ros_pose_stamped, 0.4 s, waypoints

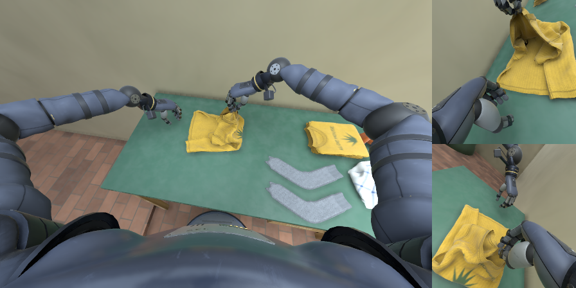R 585 -54 960, 2 9 -100, 16 98 9, 0, tips 16 46 122, 22 58 126, 4 56 125, -13 52 121, -28 54 109. L 575 232 883, 2 -3 -100, -68 73 -4, 30, tips 15 -24 125, 21 -69 125, 4 -69 125, -12 -70 121, -28 -71 110. Base. Head 3 58. Camera 119 3 1415, 53 3 -85, 5 -100 0
right_pose: {position: {x: 0.5849, y: -0.0542, z: 0.9601}, orientation: {x: 0.083, y: 0.996, z: 0.044, w: 0.005}}
right_gripper: {position: 0.0000}
right_thumb: {thumb_x: 0.0158, thumb_y: 0.0460, thumb_z: 0.1218}
right_index: {index_x: 0.0223, index_y: 0.0581, index_z: 0.1256}
right_middle: {middle_x: 0.0038, middle_y: 0.0564, middle_z: 0.1248}
right_ring: {ring_x: -0.0126, ring_y: 0.0518, ring_z: 0.1211}
right_little: {little_x: -0.0281, little_y: 0.0541, little_z: 0.1088}
left_pose: {position: {x: 0.5753, y: 0.2319, z: 0.8833}, orientation: {x: -0.366, y: 0.931, z: -0.018, w: 0.004}}
left_gripper: {position: 0.0300}
left_thumb: {thumb_x: 0.0149, thumb_y: -0.0244, thumb_z: 0.1247}
left_index: {index_x: 0.0214, index_y: -0.0695, index_z: 0.1255}
left_middle: {middle_x: 0.0041, middle_y: -0.0692, middle_z: 0.1253}
left_ring: {ring_x: -0.0122, ring_y: -0.0695, ring_z: 0.1215}
left_little: {little_x: -0.0277, little_y: -0.0715, little_z: 0.1095}
base: {forward: 0.0000, left: 0.0000, turn_left: 0.000}
head: {pan: 0.052, tilt: 1.014}

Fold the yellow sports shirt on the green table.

right_pose: {position: {x: 0.5759, y: -0.1068, z: 0.9727}, orientation: {x: 0.091, y: 0.994, z: 0.058, w: 0.007}}
right_thumb: {thumb_x: 0.0171, thumb_y: 0.0584, thumb_z: 0.1164}
right_index: {index_x: 0.0207, index_y: 0.0456, index_z: 0.1207}
right_middle: {middle_x: 0.0044, middle_y: 0.0520, middle_z: 0.1225}
right_little: {little_x: -0.0280, little_y: 0.0545, little_z: 0.1088}
left_pose: {position: {x: 0.5754, y: 0.2322, z: 0.8835}, orientation: {x: -0.366, y: 0.931, z: -0.018, w: 0.004}}
left_gripper: {position: 0.0298}
left_thumb: {thumb_x: 0.0150, thumb_y: -0.0250, thumb_z: 0.1247}
left_middle: {middle_x: 0.0042, middle_y: -0.0687, middle_z: 0.1252}
left_ring: {ring_x: -0.0122, ring_y: -0.0689, ring_z: 0.1214}
left_little: {little_x: -0.0277, little_y: -0.0708, little_z: 0.1095}
head: {pan: 0.049, tilt: 1.014}
